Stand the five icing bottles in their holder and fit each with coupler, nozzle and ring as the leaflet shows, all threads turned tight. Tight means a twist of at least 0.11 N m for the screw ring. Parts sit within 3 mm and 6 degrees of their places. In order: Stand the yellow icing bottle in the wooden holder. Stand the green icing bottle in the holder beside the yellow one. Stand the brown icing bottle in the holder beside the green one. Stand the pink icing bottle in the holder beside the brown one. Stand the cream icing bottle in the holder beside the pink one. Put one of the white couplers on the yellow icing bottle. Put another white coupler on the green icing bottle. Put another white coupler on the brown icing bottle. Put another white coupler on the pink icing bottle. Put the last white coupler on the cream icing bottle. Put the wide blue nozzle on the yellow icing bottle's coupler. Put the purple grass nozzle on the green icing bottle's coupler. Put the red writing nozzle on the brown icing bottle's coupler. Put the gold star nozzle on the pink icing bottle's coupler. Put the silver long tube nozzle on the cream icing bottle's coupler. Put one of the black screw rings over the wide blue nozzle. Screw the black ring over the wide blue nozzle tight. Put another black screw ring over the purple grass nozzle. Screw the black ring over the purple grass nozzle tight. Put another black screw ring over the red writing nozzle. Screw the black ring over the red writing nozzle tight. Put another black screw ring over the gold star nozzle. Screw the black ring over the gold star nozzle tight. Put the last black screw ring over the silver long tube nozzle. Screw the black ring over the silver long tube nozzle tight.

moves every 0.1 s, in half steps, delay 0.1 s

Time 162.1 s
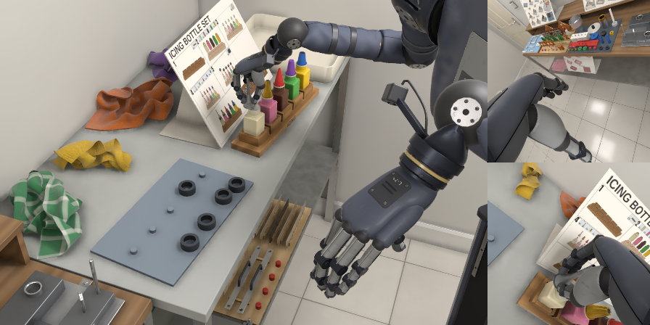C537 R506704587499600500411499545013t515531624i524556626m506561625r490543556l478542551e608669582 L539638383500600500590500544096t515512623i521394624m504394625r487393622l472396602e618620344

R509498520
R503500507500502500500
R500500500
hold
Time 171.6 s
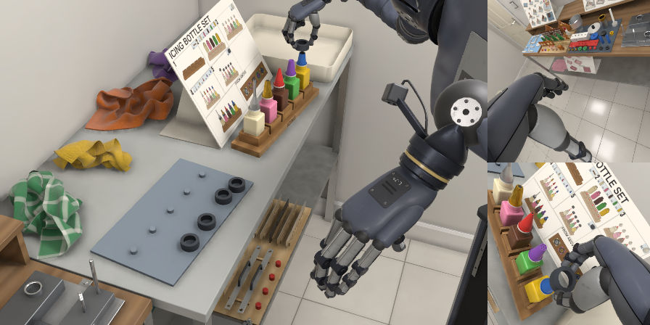C537 R543700652500600500401500484036t515519624i524569625m507570625r490543556l478542551e606658592 L539638383500600500590500544096t515512623i521394624m504394625r487393622l472396602e619620344

hold
hold
R503518499500484500500
R503540499500468500500
R500548500500464500500
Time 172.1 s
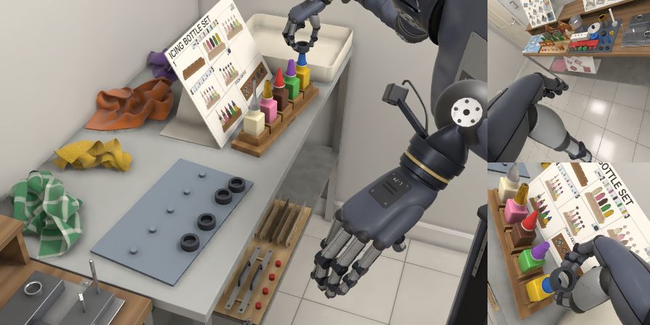C537 R544704652500600500404500472036t515519624i524569625m507570625r490543556l478542551e603657594 L539638382500600500590500544096t515512623i521394624m504394625r487393622l472396602e619620344

R500546500500464500500
R501540498500462500500
R501530498500464500500
R501518498500476500500
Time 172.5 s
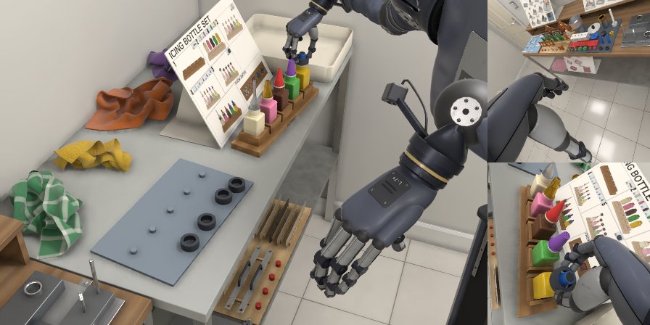C537 R544713652500600500415500447036t515519624i524569625m507570625r490543556l478542551e593652598 L539637383500600500590500544096t515512623i521394624m504394625r487393622l472396602e619620344

R501510498500486500500
hold
hold
hold
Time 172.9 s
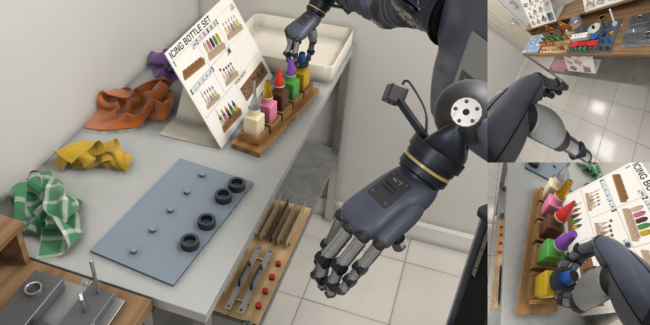C537 R544714652500600500419500442036t515519624i524569625m506570625r490543556l478542551e590651598 L539638383500600500590500544096t515512623i521394624m504394625r487393622l472396602e619620344

R502502501501538498500
R502502501501578498500
R504502500502598501500
R504502500502606501500t503515497i498492498m499494498
